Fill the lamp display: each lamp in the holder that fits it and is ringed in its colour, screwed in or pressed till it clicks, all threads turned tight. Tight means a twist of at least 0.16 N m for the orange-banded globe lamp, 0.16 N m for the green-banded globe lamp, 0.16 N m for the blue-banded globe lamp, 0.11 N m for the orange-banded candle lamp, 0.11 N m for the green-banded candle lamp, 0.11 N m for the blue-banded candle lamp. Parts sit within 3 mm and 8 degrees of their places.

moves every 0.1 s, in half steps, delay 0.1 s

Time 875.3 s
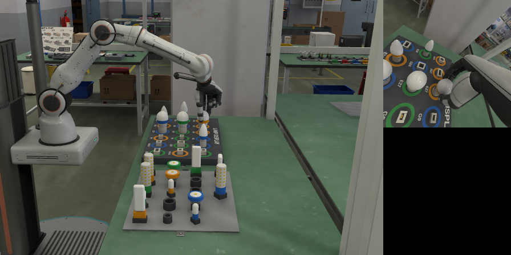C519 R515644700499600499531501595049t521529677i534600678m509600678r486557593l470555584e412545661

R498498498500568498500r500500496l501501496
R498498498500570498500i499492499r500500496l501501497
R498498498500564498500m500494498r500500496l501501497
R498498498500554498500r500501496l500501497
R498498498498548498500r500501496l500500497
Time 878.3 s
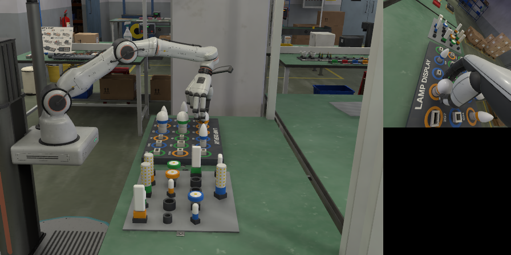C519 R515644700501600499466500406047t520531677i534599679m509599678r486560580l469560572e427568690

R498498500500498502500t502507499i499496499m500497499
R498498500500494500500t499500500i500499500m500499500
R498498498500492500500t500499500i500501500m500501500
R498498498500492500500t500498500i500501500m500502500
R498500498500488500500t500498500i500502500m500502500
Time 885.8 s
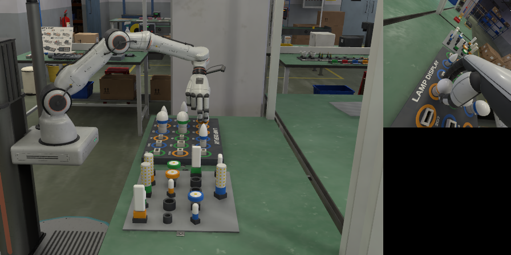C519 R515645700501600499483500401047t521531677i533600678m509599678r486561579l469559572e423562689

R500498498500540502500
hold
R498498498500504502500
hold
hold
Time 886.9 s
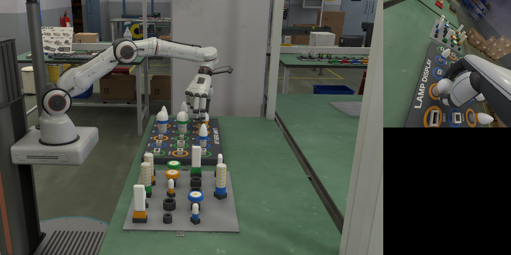C519 R515644700500600499469499405050t521530677i534601678m509601678r486561579l469559572e427568690

R498498498500482500500t500497500i500504500m500503500
R498496498500468500500t500495500i500504500m500504500r500499502l500500503
R496498499500454500500t500497499r500497509l501497507
R496496499500440498500t500499499i500501500m500502500r500498506l500498505
R498496498502428498500t500501500r500496506l501498507
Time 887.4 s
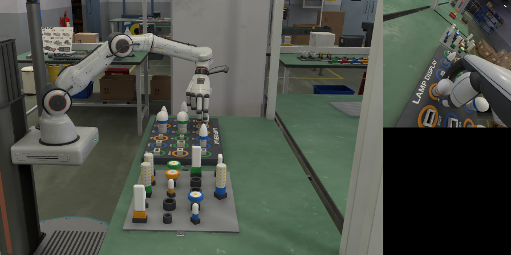C519 R515645700499600499500499400059t521525677i534606678m509606678r486559585l469557577e418556688

R498496498502418500500r500497505l501499506
R498496498500412500500l501498504
R498496498502412498500r500500503l501500502
R498496498502408498500r500501502l501500501
R496496499502410498500
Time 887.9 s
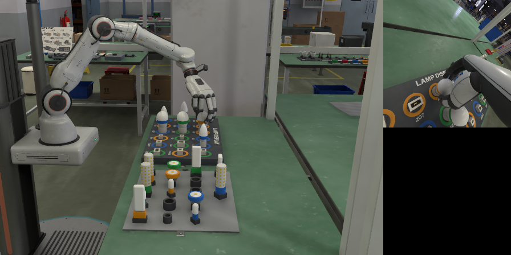C519 R515645700498600499565500424059t521526677i534606678m509606678r486555591l470555584e404542680

R496496499502412498500r500501502
R498496498504424497500
R499494496504438497500
R499494496502448498500
R499496496502456498500
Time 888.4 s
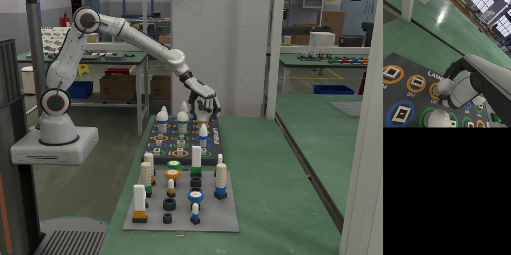C519 R515645700498600499599501488059t521526677i534606678m509606678r486557594l470556585e394534670

R500496498502462500500
R499498496502466500500
R500498498502468500500
R499498496502468500500
R498496498502466500500
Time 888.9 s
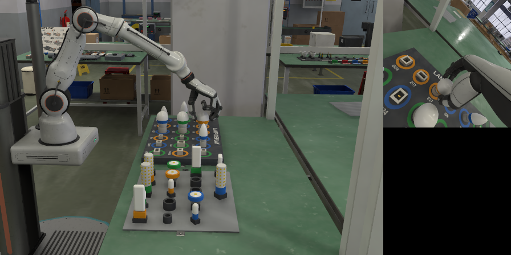C519 R515645700499600498596501528059t521526677i534606678m509606678r486557594l470556585e394534666

R498496498504466499500
R498498500504462501500
R500498498502456502500
R500498500502450500500
R500496500502446500500
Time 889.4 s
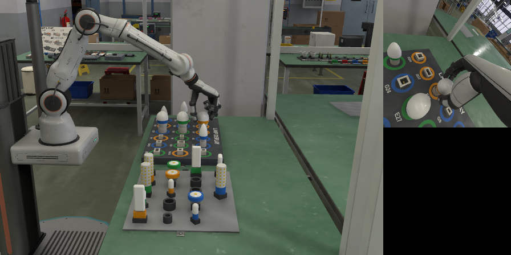C519 R515645700499600498582502557059t521526677i534606678m509606678r486557594l470556585e398536664

R498498500502436502500
R498498498502426502500
R498498498502420502500
R500498498502428502500
R500500498503446504500
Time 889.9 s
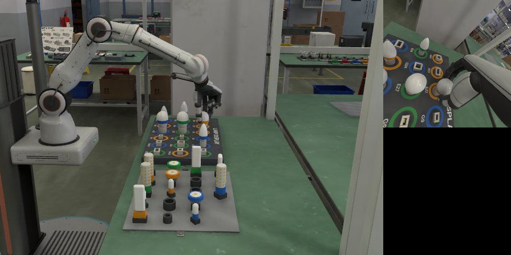C519 R515645700501600498533502594059t521526677i534606678m509606678r486557594l470556585e411544662

R498500498503472504500
hold
R498496498500500502500
hold
hold
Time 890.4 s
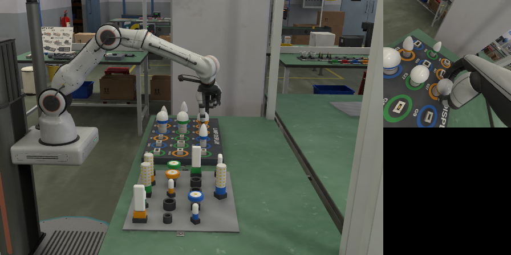C519 R515645700500600499509501600059t521526677i534606678m509606678r486557594l470556585e418550661

R498498500500504500500t500505500i500497500m500496500
R498498500500508500500t500506500i500495500m500495500
R496498499500508500500t500506500m500495500
R498498498500510500500t501500500i500496500m500495500
R498498500500512500500t501499500i500495500m500495500
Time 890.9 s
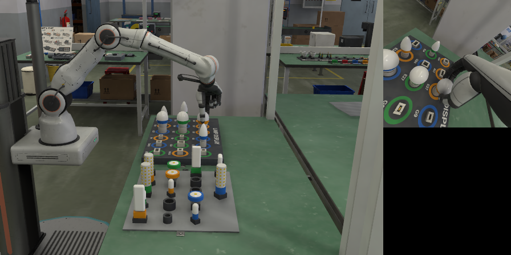C519 R515645700499600499513501599050t520530677i534602678m509602678r486557594l470556585e417549661

R498498500500514500500t501506499i500498500m500498499r500500499
R498498498500520498500t501517497i499496499m500496498r500501496l500500497
R497498496500532498500t502525495i499493498m500492497r500500496l501500496
R498498498500554498500t502525494i499491498m500491497r500500496
R498498500500574500500i499489498m499489497r500500496l501501496
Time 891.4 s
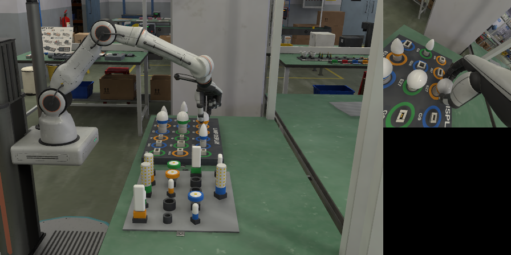C519 R515645700499600499531501595047t520532677i534601678m509600678r486557591l470556582e413545661

R498498500500576498500r499500496
R498496500500566498500r499501496l500501497
R498496500498558498500m500490497r500501496l500501497
R498498500498550498500
R498498500498542498500r500501496l500501497
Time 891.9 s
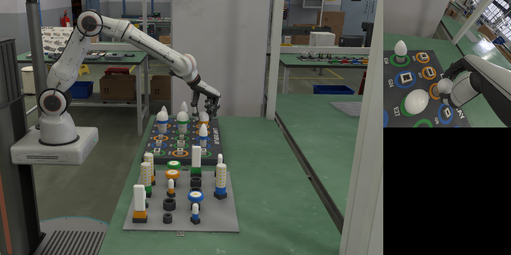C519 R515645700498600500581502558046t520532676i534600678m508599678r486557584l470557577e399536664

R498498500498538498500
R498498500498534498500t503524495r499502498l500501498
R498498500498532498500
R500498500498532500500r499502499l500501499
R498498500498532500500
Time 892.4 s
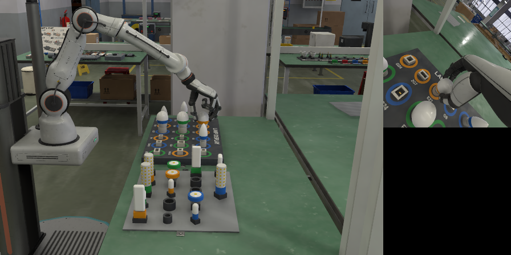C519 R515645700499600500597501523046t520532677i534600678m509599678r486559580l469559573e393534667

R498498500498534500500
R498498500498536500500
R500498500498544500500
R500498500498550500500
R498498500498562500500
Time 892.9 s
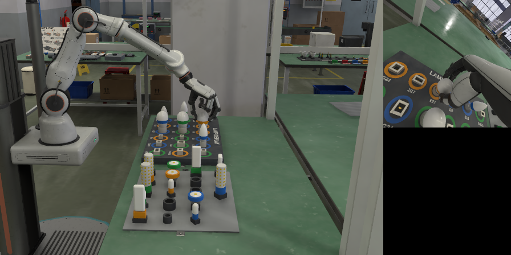C519 R515645700499600501599501487046t520532677i534600678m509599678r485560580l469559573e394534670

R500498500496578501500
R500498500496588501500
R500498498496592501500
R500498498498584500500
R500498498498568500500
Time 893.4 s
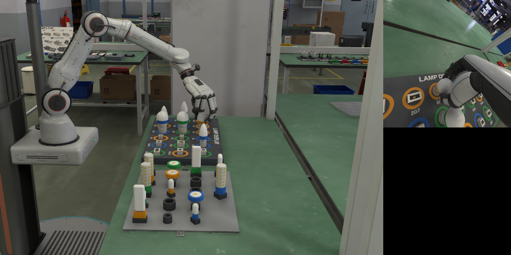C519 R515645700500600500569500427046t520532677i534600678m509599678r485560580l469559573e402540679

R500498498498556502500
R500498498498546502500
R500498498498542502500
R497496496498542502500t507524495i498489498r500501499
R497498496500542502500
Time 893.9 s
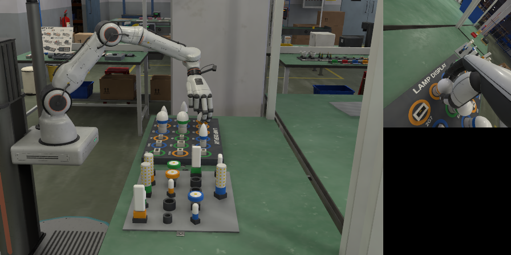C519 R515645700500600500525499403046t517532676i535600678m509600678r485560580l469559573e413550686

R497498496500540500500
R497498496500534500500
R500498498500524502500t511524495i497489497
R498498498500494500500
hold
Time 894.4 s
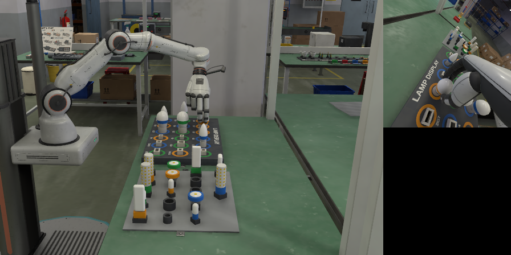C519 R515645700500600499494499400045t514533676i535599678m509600678r486561579l469559572e420559689

Rt513524495
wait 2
R500500498t507516497i498492498m500493498
R500502498t502504500i500498500m500498500
R500500498t500499500i500501500m500501500
R500498498t500499500i500501500m500501500
R500494498t501498500i500502500m500502500
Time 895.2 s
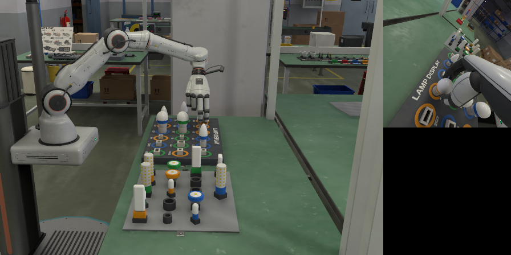C519 R515645700501600499501499400048t517531677i534601678m509601678r486561579l469559572e419557688

R497488496t501498500i500503500m500502500
R497470496t502494500i500505500m500505500r500499502l500499502
R498452498t503496500i500503500r501495505l501497507
R498448500t503498500r500497508l501498505
R498456498r500499505l502497505
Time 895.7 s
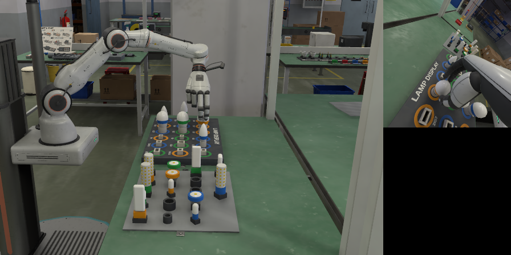C519 R515640700501600499500499400059t519526677i534607678m509606678r486559582l469558575e418556688

R498476498t501501500i499500500r500500503l501498504
Rr500500503l501498504
R498498498r500500503l500500503
Rt501500500r500500503
R497494496t501503500i500497500m500497500r500500504l500501502
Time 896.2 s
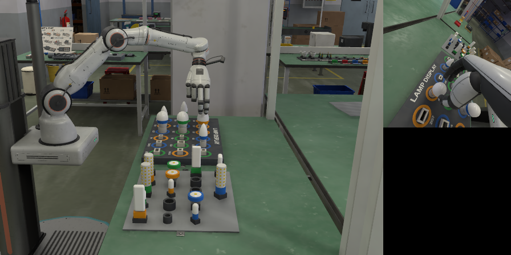C519 R515634700500600499500499400059t521526677i533607678m509607678r486557590l470555583e417555688

R497476490t501509500i500492500m500491500
R493456481t500512500i500488500m500488500
R485454449t500503500i500499500m500499500l501500500
R477464414500500502500t500509498i500495499m500496498r500501497l501500498
R472480397t500503500i500497500m500497500r499500500l501500500
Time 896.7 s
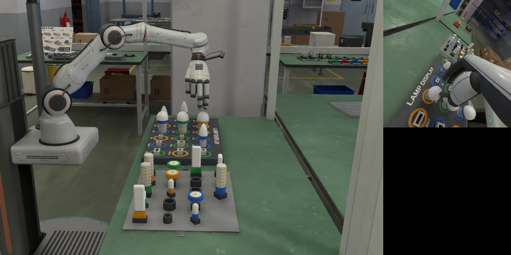C519 R514627695501600499500499400040t521536677i533597678m509597678r486557594l470556584e414551684

R470490393t500504499m500496499r499500500
R470498393t501510498i499494499m500494499r500500497l500501497
R469500391t499500500i500499500m500499500r500500501l500500501
R470500393t500506499i500497499m500497499r500500499l500500499
R469500391t499494502i501502501m500502501r500500503l500500502
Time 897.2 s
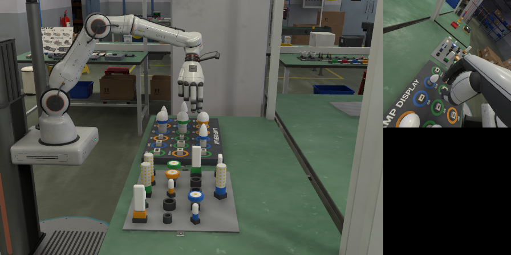C519 R506625667500600500500500400025t522545675i533591677m509592677r486557591l470556582e403539671

R470500393
R470502393l501500501
R470502393
R469500391
R470500393
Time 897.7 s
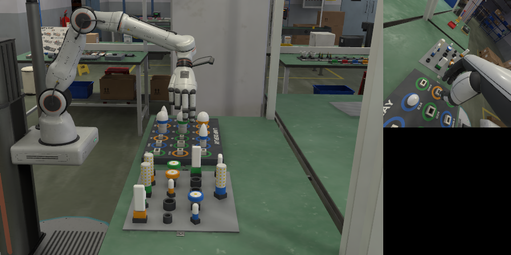C519 R498625637499600500500500400032t521540677i534593678m509593678r486557594l470556584e394534661

R470500393
R470502393
R469500391
R471500391
R472500395
